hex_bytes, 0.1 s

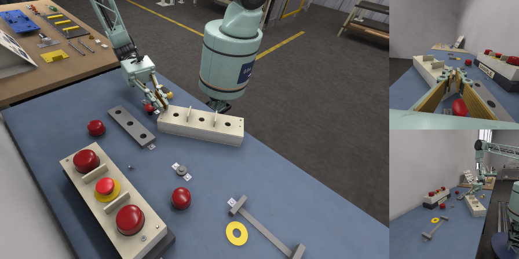R -87 480 562, 56 17 -81, -82 0 -57, 9. Base. Camera 569, 6 74 68, 100 -8 0

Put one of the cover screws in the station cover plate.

7E7803806800800800FFF800800800
